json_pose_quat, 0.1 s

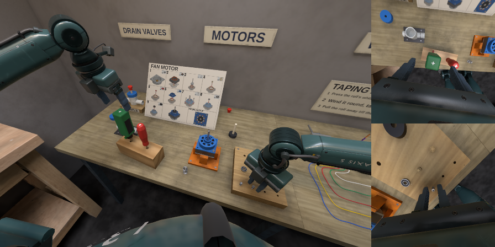R 363 -181 56, -1 0 -100, -74 -67 1, 22. L 461 311 261, 20 -6 -98, -28 -96 0, 85. Base. Head 10 41. Camera 112 14 516, 74 13 -66, 17 -99 0
{"right": {"position": [0.363, -0.181, 0.056], "rotation": [0.003, 0.915, -0.404, -0.001], "gripper": 0.022}, "left": {"position": [0.461, 0.311, 0.261], "rotation": [0.013, 0.984, -0.140, 0.105], "gripper": 0.085}, "base": [0.000, 0.000, 0.000], "head": [0.170, 0.719]}

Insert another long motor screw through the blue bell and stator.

{"right": {"position": [0.363, -0.181, 0.051], "rotation": [0.004, 0.915, -0.404, 0.004]}}
